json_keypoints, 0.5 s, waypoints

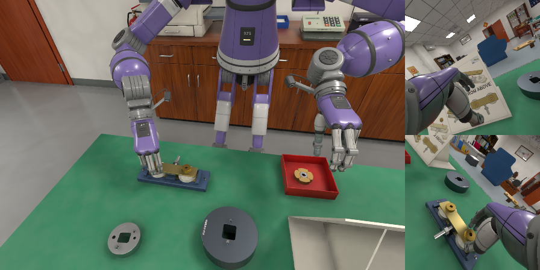R 524 -212 61, 0 0 -100, 91 42 0, 34, tips 15 22 124, 23 71 125, 6 72 126, -10 40 66. L 530 218 172, 42 2 -91, -88 -22 -41, 66, tips 15 -6 124, 24 -87 126, 6 -87 125, -10 -40 66. Base. Camera 912 40 534, -74 -20 -65, -22 97 -5
{"right": {"points": [523.7, -211.6, 181.2, 499.3, -223.6, 61.2, 548.6, -200.6, 61.2], "thumb": [14.6, 21.8, 124.4], "index": [23.5, 70.9, 125.4], "middle": [6.1, 71.6, 125.6], "ring": [-10.0, 40.3, 65.7]}, "left": {"points": [479.5, 214.6, 281.1, 491.7, 208.1, 154.3, 567.9, 227.1, 190.1], "thumb": [14.7, -5.9, 124.2], "index": [23.9, -87.5, 125.6], "middle": [5.9, -87.0, 125.2], "ring": [-9.9, -40.1, 65.5]}, "base": [0.0, 0.0, 0.000]}

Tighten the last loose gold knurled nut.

{"right": {"points": [523.6, -210.8, 181.1, 505.8, -218.9, 61.2, 541.6, -203.6, 61.1], "thumb": [14.7, 29.2, 124.4], "index": [23.5, 62.2, 125.4], "middle": [6.1, 61.2, 125.7], "ring": [-10.0, 40.4, 65.3]}, "left": {"points": [479.3, 214.7, 280.9, 491.6, 208.1, 154.1, 567.7, 227.1, 189.8], "thumb": [14.8, -6.0, 124.3], "index": [23.9, -87.3, 125.6], "middle": [5.9, -86.4, 125.2], "ring": [-9.9, -40.3, 65.3]}}
